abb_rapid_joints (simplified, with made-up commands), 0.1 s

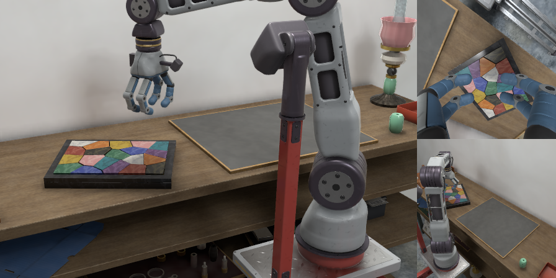R joints -47 6 98 0 76 -77, 628 337 166, -1 0 -100, -56 83 0, 45, tips 19 -30 131, 18 30 131, -18 30 131, -18 -30 131. Torso joints 176. Camera -587 785 620, 83 -41 -38, -44 -90 1
MoveAbsJ [-47.3,6.2,98.3,0.2,75.9,-77.1], v10, fine, tool0;
g_MoveTo 44.6;
Set_thumb [18.7,-30.3,130.5];
Set_index [18.4,30.3,130.9];
Set_middle [-18.4,30.4,130.9];
Set_ring [-18.4,-29.8,130.6];
Set_torso [175.5];

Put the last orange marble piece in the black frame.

Stop;
